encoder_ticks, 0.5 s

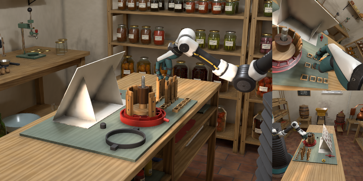R joints 28 34 97 15 -91 29, 525 -467 185, 1 -1 -100, 85 -52 1, 16, tips 15 31 124, 23 62 125, 7 62 125, -10 41 66, -21 40 59. Torso joints 415. Base. Camera 473 1258 639, 10 -95 -29, -99 -11 0
2367,2431,3148,2215,1012,2381,16,15,31,124,23,62,125,7,62,125,-10,41,66,-21,40,59,415,0,0,2048

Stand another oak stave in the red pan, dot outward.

2321,2601,3042,2462,1180,2243,16,15,32,124,23,62,125,7,62,126,-10,40,65,-21,39,60,415,0,0,2048
